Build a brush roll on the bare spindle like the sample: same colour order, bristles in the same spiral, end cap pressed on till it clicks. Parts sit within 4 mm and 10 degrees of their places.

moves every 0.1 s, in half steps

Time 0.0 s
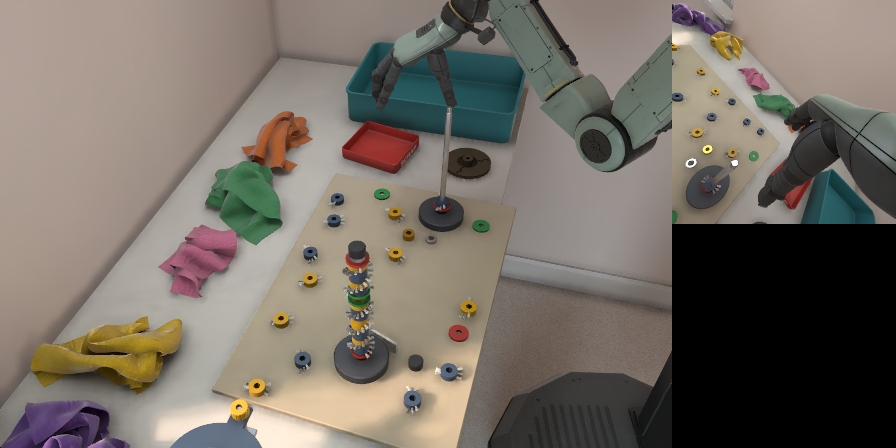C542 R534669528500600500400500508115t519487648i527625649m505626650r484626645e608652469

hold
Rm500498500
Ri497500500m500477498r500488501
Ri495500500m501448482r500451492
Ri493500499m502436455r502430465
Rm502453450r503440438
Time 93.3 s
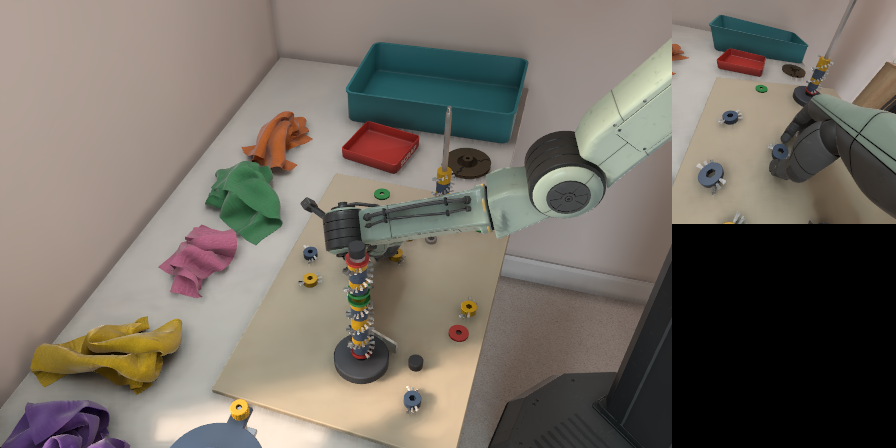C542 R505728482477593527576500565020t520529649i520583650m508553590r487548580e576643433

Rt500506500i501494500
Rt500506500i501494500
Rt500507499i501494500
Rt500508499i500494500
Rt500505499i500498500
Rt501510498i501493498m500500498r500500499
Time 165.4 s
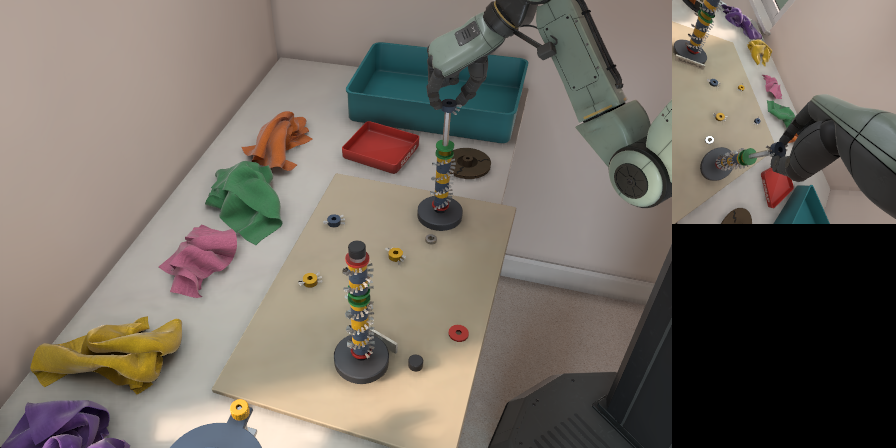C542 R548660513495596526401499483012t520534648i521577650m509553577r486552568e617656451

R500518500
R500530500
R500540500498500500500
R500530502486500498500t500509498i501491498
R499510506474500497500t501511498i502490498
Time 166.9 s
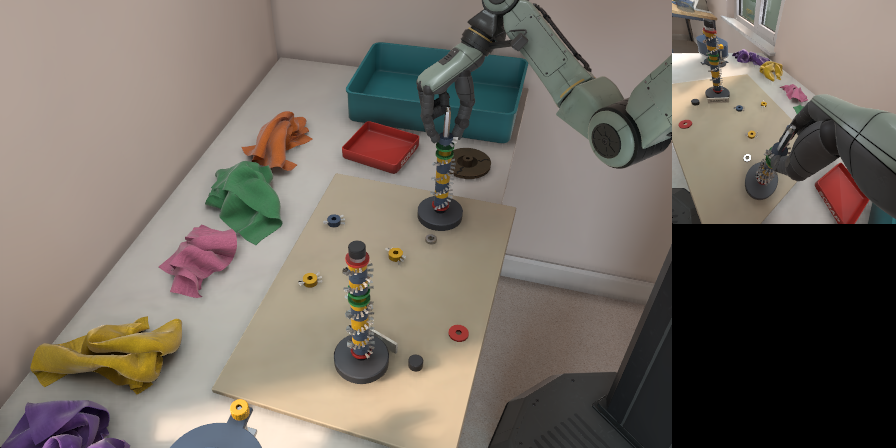C542 R547679514504596472401500484012t520535648i521577650m509554576r486552568e612649467

R500512500t500508498i501491498
Rt500506499i501493499
R500502500m500500501
Rr500500501
Rt500506499i500494499
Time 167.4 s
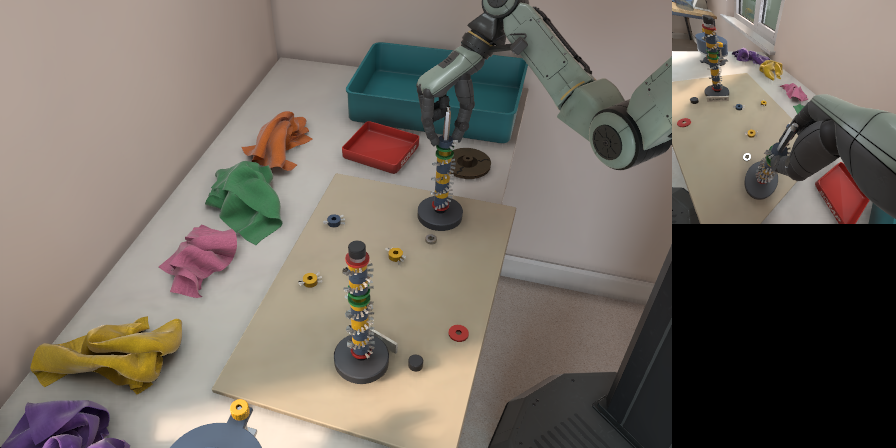C542 R547681514504596472401499484012t520534649i521577651m509554576r486552567e612650466

Rt500502499i500498499m500500499r501500500
R500502500t500499500i500501500m500500499r500500499
hold
Rt500499500i500501500
Rt500499500i500501500
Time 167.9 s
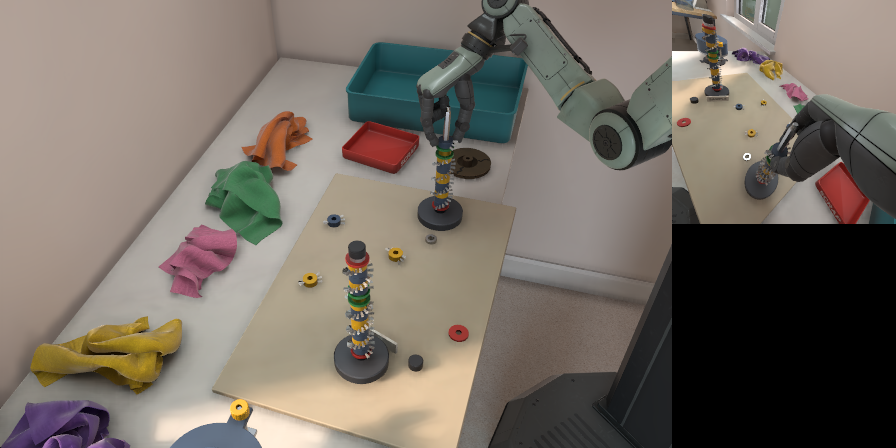C542 R547681514504596472401499484015t520533649i521579651m509554576r486552567e612650466

R500496502t500497500i499503500
R498488512t500494500i499507500m500499504r500499504
R497482526t500491500i499509499m500498508r501497507
R487480539498506500500t500489500i500510499m500498509r501497509
R472480545496512499500t500493500m499499508r500498508
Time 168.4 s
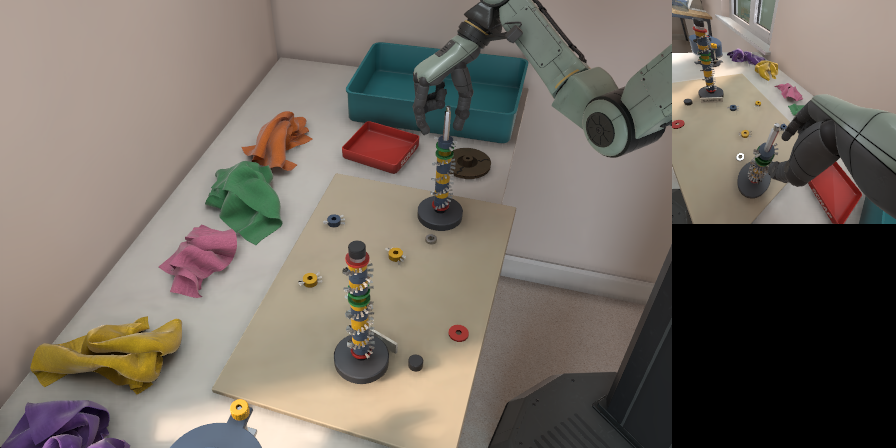C542 R545677521503596471401499487030t520522649i520590650m509552584r487548575e610647471

R449484534496520499500t500497500m499500506r500500505
R428490513496526499500r500500503
R415502487494530499500m500501502
R410516466496534501500
R416528449498536502500
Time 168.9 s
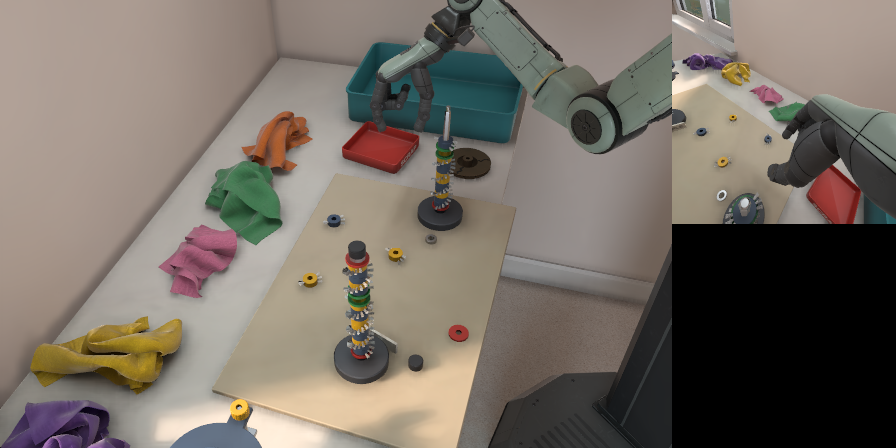C542 R523678519496594466401500514033t520520649i520592650m508552589r487548579e604645471

R427536438498536502500
R436542431497534504500
R443548426499532504500
R448552423500532502500
R450554421500532500500
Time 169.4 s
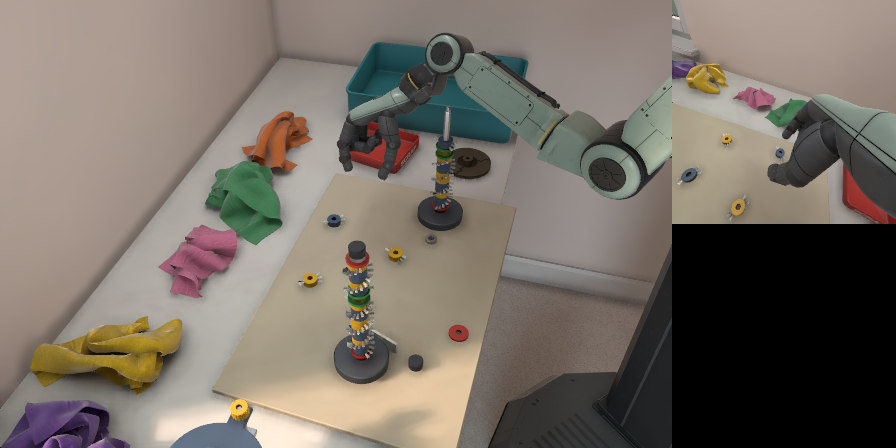C542 R507690500485593467410501544033t520521649i520592650m508553589r487548579e606653453

R452556421500530502500
R454556423502528502500
R454558423502528500500
R451558425502528500500
R449560429502526502500
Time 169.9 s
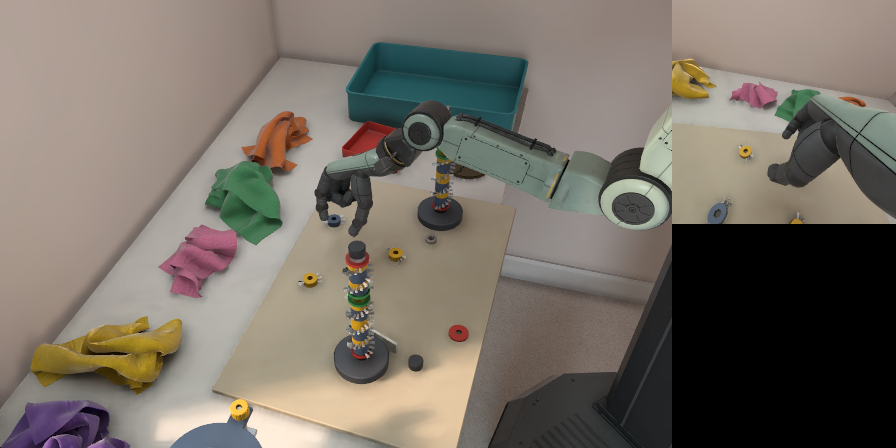C542 R493706480477593473425500566033t520521649i520592650m508553589r487548579e608656440

R448562433500524502500
R449560441500524500500
R454556454500524500500
R465548471502520502500
R479538487502514502500
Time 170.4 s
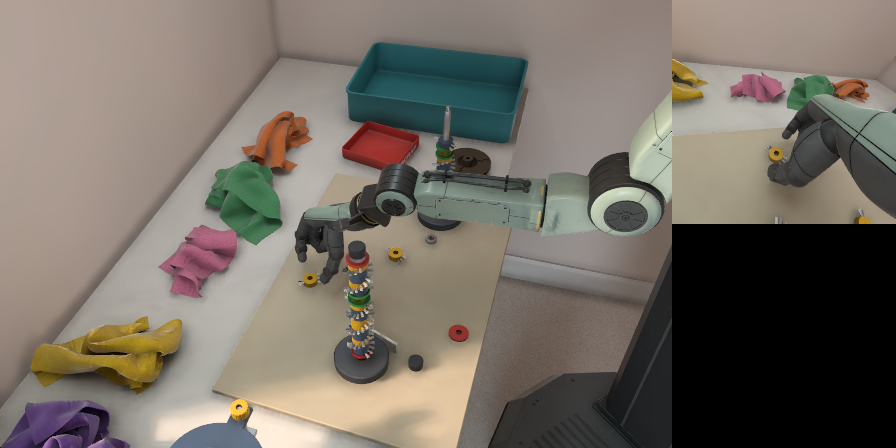C542 R481721468471593479440500580033t520521649i520592650m508553589r487548579e601655435

R491520495
R498506500500502500500
R502502500
hold
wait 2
R498506502t500504500i500497500
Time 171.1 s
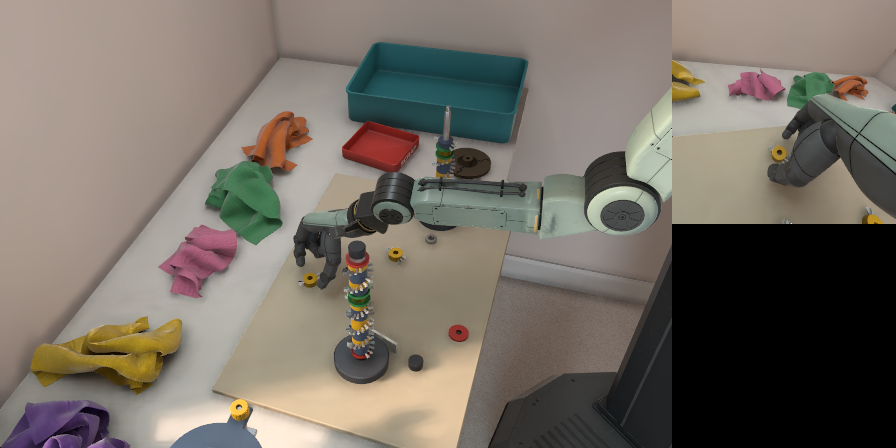C542 R480723468471593479442500581033t520521649i520592650m508553589r487548579e599654435

R497514506t500505500i500496500
R497518508t500505500i500496500
R497518506t500504500i500496500
R497516504t500504500i500496500
R500514502t500504500i500496500
